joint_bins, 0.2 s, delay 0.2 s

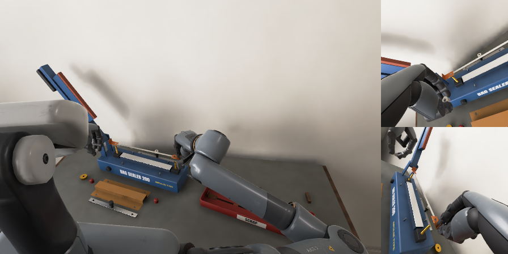R joints 30 62 -29 140 41 -62 39, 520 -85 155, 30 18 -94, 78 53 35, 0, tips 17 42 123, 24 54 124, 6 49 123, -14 43 57. L joints 30 75 -18 137 58 -84 56, 518 220 162, 4 0 -100, -100 6 -4, 8, tips 17 -34 123, 25 -59 125, 6 -59 124, -13 -41 61. Torso joints 530. Camera -93 -185 673, 83 9 -55, 10 -99 -2

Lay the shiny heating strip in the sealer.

126 127 126 128 125 130 128 0 128 128 128 128 128 128 128 128 128 128 128 128 128 128 128 128 128 128 128 0 128 128 128 128 128 128 128 128 128 128 128 128 128
